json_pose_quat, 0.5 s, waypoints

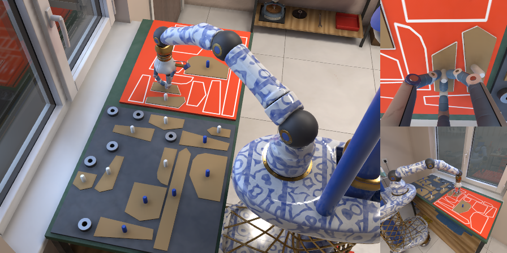R 566 -367 43, 0 -2 -100, 49 87 -2, 11, tips 0 -13 146, 13 7 146, -11 7 146. Base. Camera 220 767 1233, 13 -61 -78, -98 -21 0
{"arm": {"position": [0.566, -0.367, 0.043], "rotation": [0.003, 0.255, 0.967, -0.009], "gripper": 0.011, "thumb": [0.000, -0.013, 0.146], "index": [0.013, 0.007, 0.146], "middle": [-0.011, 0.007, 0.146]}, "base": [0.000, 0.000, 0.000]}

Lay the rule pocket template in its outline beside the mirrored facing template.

{"arm": {"position": [0.567, -0.367, 0.056], "gripper": 0.028, "thumb": [0.000, -0.022, 0.146], "index": [0.020, 0.012, 0.146], "middle": [-0.020, 0.011, 0.146]}}
